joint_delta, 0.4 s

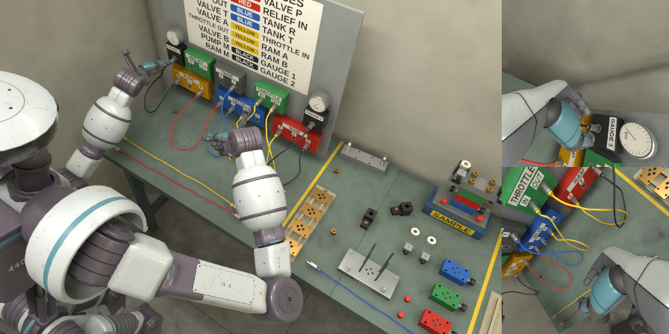R joints 50 44 -31 123 72 -82 125, 592 -65 1026, -6 93 -35, 39 -30 -87, 16, tips 21 33 153, 23 83 155, 8 54 93. L joints 37 13 -1 113 -9 -77 143, 804 344 1028, 97 -17 -18, -2 -76 65, 37, tips 21 -29 153, 34 -87 155, 9 -87 154. Torso joints 501. Base. Camera -68 -651 2067, 50 32 -80, 56 -83 2

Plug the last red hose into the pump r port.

R501500500501499499501501t500500500i500500500m500500500 L516490526484570485534501t500500500i500500500m500500501 B500500500
